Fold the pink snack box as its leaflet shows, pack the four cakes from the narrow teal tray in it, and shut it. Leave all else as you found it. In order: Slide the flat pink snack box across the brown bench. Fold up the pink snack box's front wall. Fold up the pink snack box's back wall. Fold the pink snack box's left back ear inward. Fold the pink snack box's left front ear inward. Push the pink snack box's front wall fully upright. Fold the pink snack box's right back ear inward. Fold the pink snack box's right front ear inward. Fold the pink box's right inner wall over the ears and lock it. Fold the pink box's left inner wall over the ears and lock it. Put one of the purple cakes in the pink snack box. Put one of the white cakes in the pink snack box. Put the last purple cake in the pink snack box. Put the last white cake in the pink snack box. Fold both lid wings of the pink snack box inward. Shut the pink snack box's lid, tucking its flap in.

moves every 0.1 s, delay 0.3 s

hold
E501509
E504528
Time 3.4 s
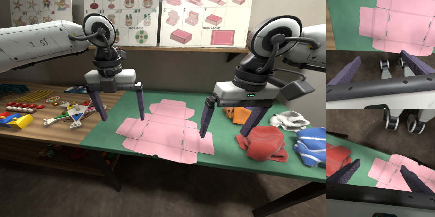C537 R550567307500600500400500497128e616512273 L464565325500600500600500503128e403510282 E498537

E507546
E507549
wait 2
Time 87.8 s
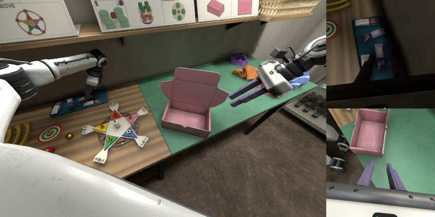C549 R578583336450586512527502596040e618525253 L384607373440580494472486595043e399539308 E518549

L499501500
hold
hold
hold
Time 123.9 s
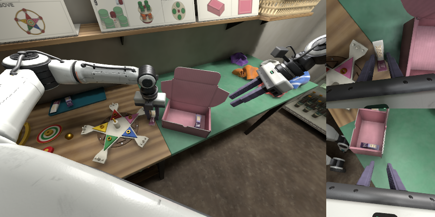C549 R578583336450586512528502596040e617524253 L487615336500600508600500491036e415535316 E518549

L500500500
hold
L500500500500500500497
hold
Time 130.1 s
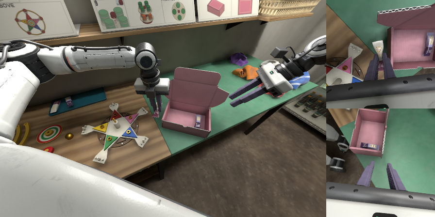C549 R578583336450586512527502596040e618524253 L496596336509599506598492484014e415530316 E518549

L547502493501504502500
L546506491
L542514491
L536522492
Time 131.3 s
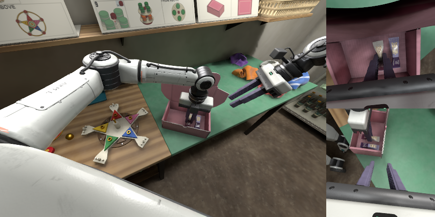C549 R578584336450586512528502596040e617524253 L534614331501600506596501473016e460536319 E518549

hold
L500477500
L499455500500500500518
L489452501
L477461502500500500500
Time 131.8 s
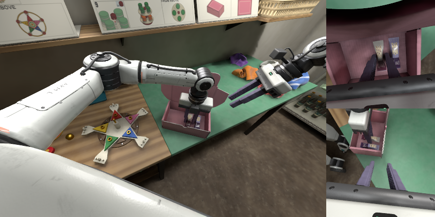C549 R578584336450586512527502596040e617524253 L534615331501600506596500473028e460536319 E518549

L463477506e464486504
L452491509e453491502
L449498511
L449499512
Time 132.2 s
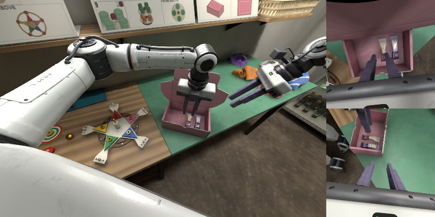C549 R578584336450586512528502596040e617524253 L529596331502600507596500473028e453528320 E518549

L448500513
L448501513
L449501514e457500488
L450501515e461498486
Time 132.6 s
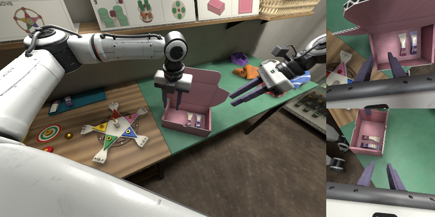C549 R578582336450586512528502596040e617523253 L507591336502600507596500473046e432524320 E518549

L450501515
L449501513
L448501508501497501500
L448501501503495500500
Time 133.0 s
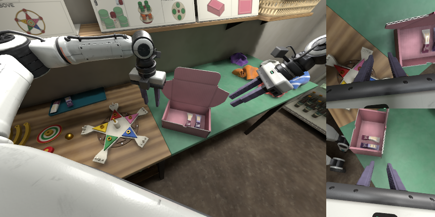C549 R578583336450586512527502596040e617524253 L484592342502600507596500473046e412525314 E518549

L448501495504491500500
L447502494506487500500
L448502493506486500500
L448501493506486500500
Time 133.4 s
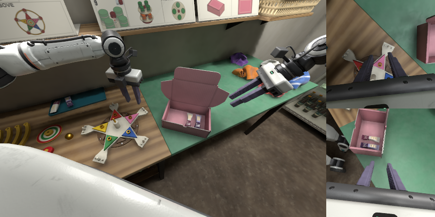C549 R578583336450586512527502596040e617524253 L461593345502600509597500476046e394527304 E518549

L448501493506486500500
L448502493507486500500
L448503494507486501500
L448503496506486501500
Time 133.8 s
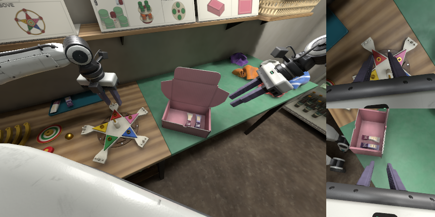C549 R578583336450586512527502596040e617524253 L438593342500598519600500497046e377530285 E518549

L448506499506486502500
Re500500501 L448510502506486503500e493505468
L449512505506486503500e495506473
L450511507507486502500
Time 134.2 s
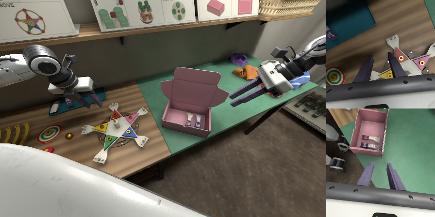C549 R578583336450586512527502596040e617524253 L414594339495596528598500519046e368532264 E518549

L451510514506487503500
L454509523506487503500
L458508529505488503500
L460506532505488504500
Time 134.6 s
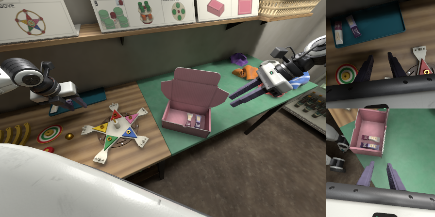C549 R578583336450586512528502596040e617524253 L391600341485592535592500540046e365534252 E518549

L461506534505488504500
L464505533505489503500
L478503520503494502500
hold
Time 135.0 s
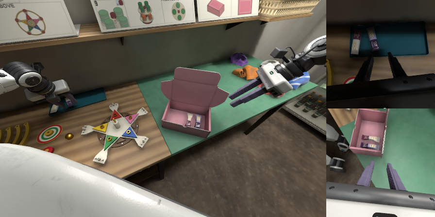C549 R578583336450586512528502596040e618524253 L371603353473588538583500556046e366533257 E518549

L501499501
hold
hold
hold
